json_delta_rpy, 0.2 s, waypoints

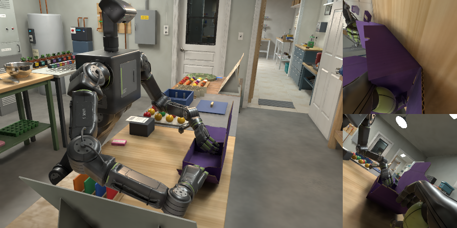R 454 -265 83, 2 67 -74, 9 74 67, 35, tips 15 21 124, 21 73 125, 4 70 124, -12 73 121, -27 75 109. L 485 109 21, 76 8 -64, -3 100 10, 0, tips 15 -40 125, 21 -53 126, 4 -52 125, -12 -51 120, -27 -49 109. Base. Camera 595 -1027 617, -26 90 -34, 96 29 3

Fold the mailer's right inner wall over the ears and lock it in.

{"right": {"position": {"x": -2.4, "y": 29.4, "z": 9.0}, "rotation": {"roll": 1.4, "pitch": 0.7, "yaw": 0.2}, "grip": 0.43, "thumb": {"thumb_x": 0.0, "thumb_y": -3.1, "thumb_z": 0.0}, "index": {"index_x": 0.0, "index_y": 3.0, "index_z": 0.0}, "middle": {"middle_x": 0.0, "middle_y": 7.9, "middle_z": 1.7}, "ring": {"ring_x": 0.0, "ring_y": 3.0, "ring_z": 0.0}, "little": {"little_x": 0.0, "little_y": 3.1, "little_z": 0.0}}, "left": {"position": {"x": -1.3, "y": 3.0, "z": -12.2}, "rotation": {"roll": 0.5, "pitch": -3.3, "yaw": -0.2}, "thumb": {"thumb_x": 4.9, "thumb_y": -35.2, "thumb_z": -18.7}, "index": {"index_x": -1.4, "index_y": 21.2, "index_z": -10.0}, "middle": {"middle_x": 0.9, "middle_y": 7.7, "middle_z": -4.4}, "ring": {"ring_x": -0.1, "ring_y": 1.1, "ring_z": -0.2}, "little": {"little_x": 0.0, "little_y": 0.2, "little_z": -0.1}}, "base": {"forward": 0.0, "left": -0.1, "turn_left": 0.0}}
